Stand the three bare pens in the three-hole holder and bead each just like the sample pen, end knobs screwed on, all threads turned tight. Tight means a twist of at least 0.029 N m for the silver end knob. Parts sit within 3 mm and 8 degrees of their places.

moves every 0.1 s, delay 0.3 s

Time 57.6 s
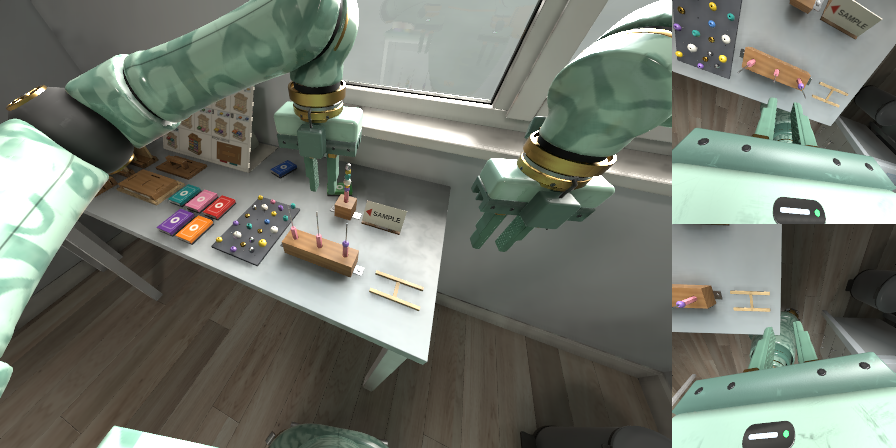C548 R561568301500600500599500484027e621509260 L496561328500600500596500472021e429528313

L458523518500511500500
L461531516500510501500
L464535514501509501500
L466537514501509501500
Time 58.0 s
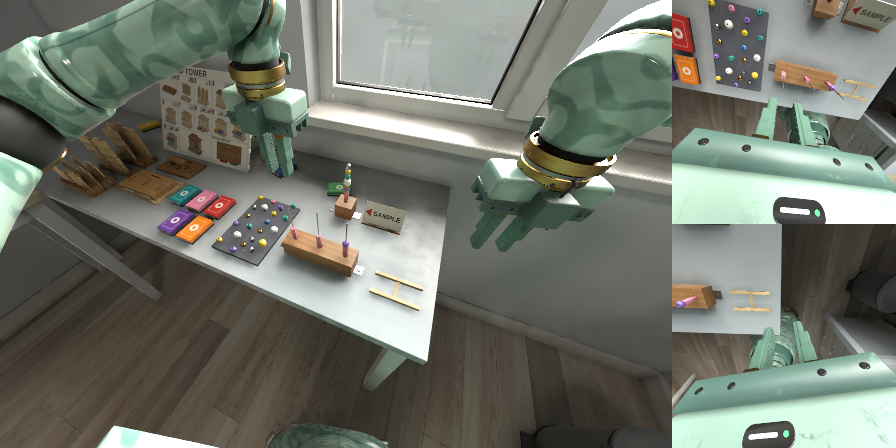C548 R561568301500600500599500484027e621509260 L477561337501600500589499455021e414528309

L467537514500509501500e485535489
L467537514500508500500e487535488
L466537514501508500500e489533487
L466537514501509501500
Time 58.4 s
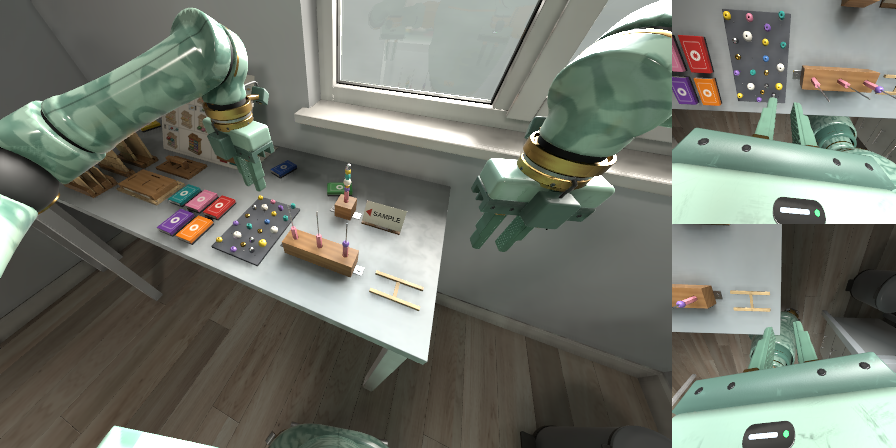C548 R561568301500600500599500484027e621509260 L459577345500600500580500441021e403545303

L466537514501509501500
L469537513501508500500
L474537511501507500500
L482532508
